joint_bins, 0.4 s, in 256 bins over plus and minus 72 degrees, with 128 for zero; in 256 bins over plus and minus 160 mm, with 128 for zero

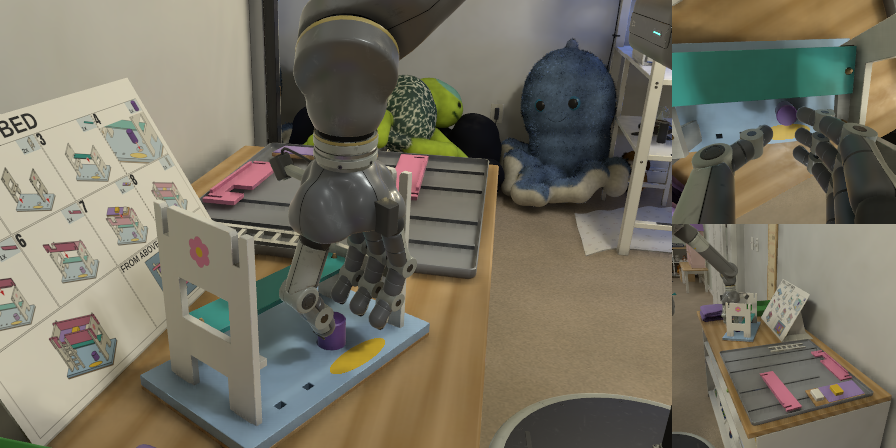R joints -68 67 -37 83 24 55 133, 515 397 76, 3 -14 -99, -60 -79 9, 29, tips 0 -27 176, 30 25 179, 0 25 178, -30 25 178. Torso joints 836. Base. Camera 415 998 429, 16 -91 -39, -98 -18 1

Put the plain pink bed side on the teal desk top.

126 125 126 128 125 132 129 82 128 120 128 128 136 127 128 136 128 128 136 128 128 128 128 128
